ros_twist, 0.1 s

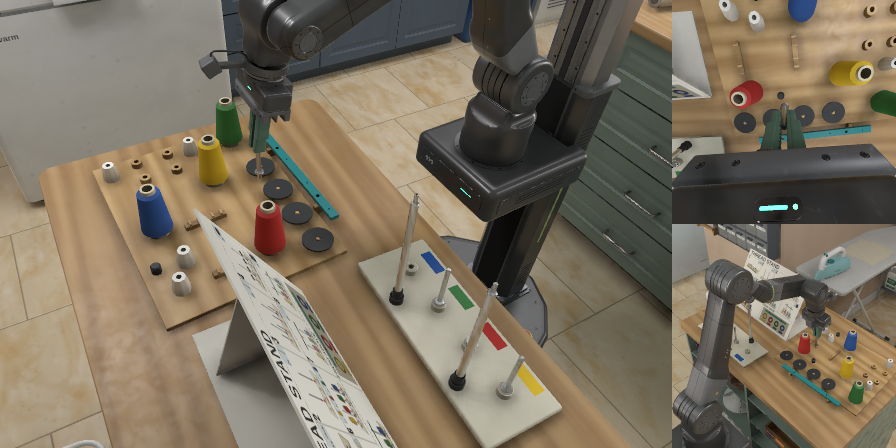R 607 -42 184, 16 -1 -99, -3 -100 1, 7. Base. Camera 902 659 764, -38 -58 -72, -86 52 4

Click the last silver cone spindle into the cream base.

twist: {linear: {x: -0.131, y: 0.208, z: -0.027}, angular: {x: 0.00, y: 0.00, z: 0.00}}
gripper: {position: 0.000}
cmd_vel: {linear: {x: 0.000, y: 0.000}, angular: {z: 0.00}}
